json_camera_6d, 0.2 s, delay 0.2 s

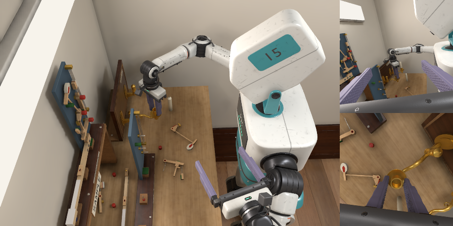R -68 -13 1507, 6 64 77, -70 -52 49, 38. L 148 134 931, -34 -66 67, 94 -27 21, 128. Base. Camera 1275, -6 -64 -77
{"right": {"position": [-0.068, -0.013, 1.507], "rotation": [-0.708, 0.570, -0.418, -0.704, -0.518, 0.486], "gripper": 0.038}, "left": {"position": [0.148, 0.134, 0.931], "rotation": [-0.040, -0.699, -0.714, 0.939, -0.271, 0.213], "gripper": 0.128}, "base": [0.000, 0.000, 0.000]}

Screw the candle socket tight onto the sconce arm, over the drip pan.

{"right": {"position": [-0.068, -0.013, 1.507], "rotation": [-0.120, 0.768, -0.629, -0.991, -0.055, 0.122], "gripper": 0.000}, "left": {"position": [0.148, 0.134, 0.931], "rotation": [-0.040, -0.699, -0.714, 0.938, -0.273, 0.215], "gripper": 0.128}, "base": [0.000, 0.000, 0.000]}
